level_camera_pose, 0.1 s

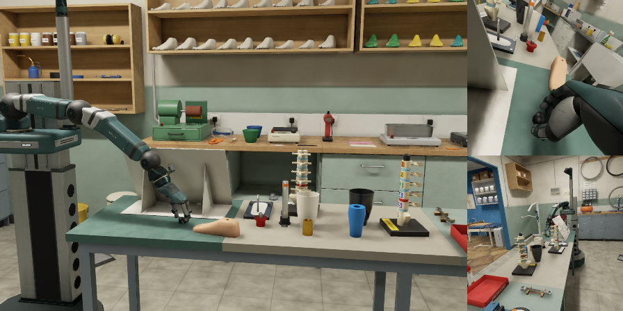R -197 522 1576, 7 97 24, 74 11 -66, 36, tips 15 22 124, 21 72 126, 4 72 125. Base. Camera 546, 0 18 98, 100 0 0
R451631644507597524574511434036t500500500i500500500m500500500 B500500500

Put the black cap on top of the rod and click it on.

R451632644507597524574511434036m500501501
